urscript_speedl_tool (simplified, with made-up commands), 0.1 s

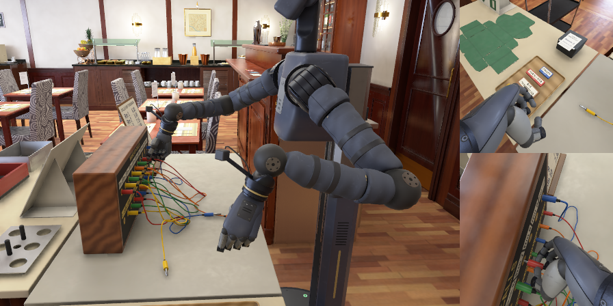R -322 457 1286, -46 65 -61, -4 67 74, 1, tips 14 36 105, 18 58 108, 6 45 63, -10 43 55, -22 42 51. L -8 445 716, -27 82 50, 31 -42 85, 11, tips 18 -29 107, 18 -66 107, 6 -43 74, -10 -41 66, -21 -39 60. Camera 635, 0 31 95, 100 -1 0

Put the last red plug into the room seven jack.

right: speedl(in_tool([0.014, 0.017, 0.007, 0.00, 0.00, 0.00]), a=5)
right: rq_move(255)
right: set_thumb([0.000, 0.000, 0.000])
right: set_index([0.000, 0.000, 0.000])
right: set_middle([0.000, 0.000, 0.000])
right: set_ring([0.000, 0.000, 0.000])
right: set_little([0.000, 0.000, 0.000])
left: speedl(in_tool([0.000, 0.000, 0.000, 0.00, 0.00, 0.00]), a=5)
left: rq_move(226)
left: set_thumb([0.000, 0.000, 0.000])
left: set_index([0.000, 0.000, 0.000])
left: set_middle([0.000, 0.000, 0.000])
left: set_ring([0.000, 0.000, 0.000])
left: set_little([0.000, 0.000, 0.000])
